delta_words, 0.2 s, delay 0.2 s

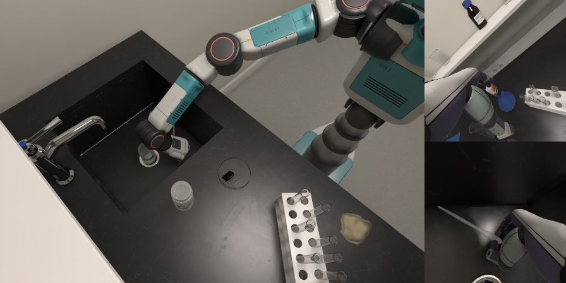R -124 902 443, -29 95 15, 96 28 7, 0, tips 18 35 103, 19 59 103, 6 34 82, -8 30 74, -17 31 65. L 285 396 1, 0 100 0, 70 0 71, 93, tips 15 10 122, 21 -103 119, 4 -105 123, -13 -106 119, -28 -102 98. Camera 898, 2 88 47, 100 -2 0

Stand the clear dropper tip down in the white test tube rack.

R up 4t500504499i500497499m500498494r500498494l501500496 L right 0
